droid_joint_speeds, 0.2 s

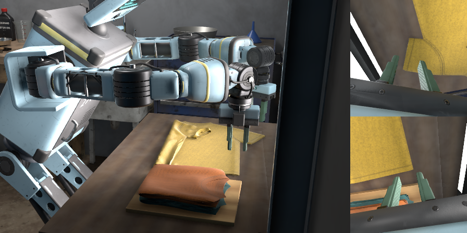R joints 127 24 -95 66 95 -90 -53, 641 -180 91, 1 0 -100, 100 8 1, 32. L joints 127 3 -95 39 97 -91 -82, 675 85 98, 0 0 -100, -89 46 0, 40. Torso joints 337. Base. Camera 745 -1345 575, -23 92 -32, 97 25 1

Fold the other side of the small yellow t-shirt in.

[-0.06, -0.02, -0.01, 0.01, -0.03, 0.05, 0.03, 0.71, -0.05, 0.12, 0.00, 0.11, -0.04, 0.04, 0.02, 0.68, 0.000, 0.000, 0.000, 0.00]
